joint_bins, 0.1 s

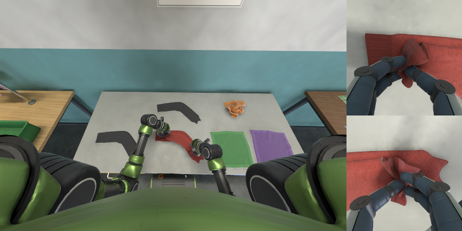R joints -11 -37 130 20 -58 148, 285 -150 839, 0 0 -100, -80 -60 0, 0, tips 0 -9 144, 12 3 146, -12 3 146. L joints -14 -7 110 39 -91 108, 403 68 840, 0 0 -100, -1 -100 0, 0, tips 0 6 145, 12 -7 146, -12 -7 146. Torso joints 662. Base. Head 0 60. Camera 98 0 1651, 50 0 -87, 0 -100 0

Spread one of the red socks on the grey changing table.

128 128 126 129 130 127 0 128 128 128 128 128 128 128 128 128 128 128 126 128 130 127 0 128 128 128 128 128 128 128 128 128 128 128 128 128 128 128
